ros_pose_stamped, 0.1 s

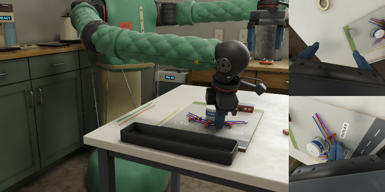R 993 -43 766, -33 14 -93, 86 -37 -36, 0. L 857 232 960, 0 0 -100, 0 -100 0, 110. Camera 1622 -517 1048, -90 35 -25, 37 93 -1
right_pose: {position: {x: 0.9935, y: -0.0427, z: 0.7660}, orientation: {x: -0.820, y: -0.543, z: 0.101, w: 0.152}}
right_gripper: {position: 0.0004}
left_pose: {position: {x: 0.8565, y: 0.2325, z: 0.9600}, orientation: {x: -1.000, y: 0.000, z: 0.001, w: 0.001}}
left_gripper: {position: 0.1100}

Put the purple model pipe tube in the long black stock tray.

right_pose: {position: {x: 0.9936, y: -0.0430, z: 0.7712}, orientation: {x: -0.820, y: -0.543, z: 0.101, w: 0.152}}
right_gripper: {position: 0.0000}
left_pose: {position: {x: 0.8564, y: 0.2326, z: 0.9600}, orientation: {x: -1.000, y: 0.000, z: 0.000, w: 0.001}}
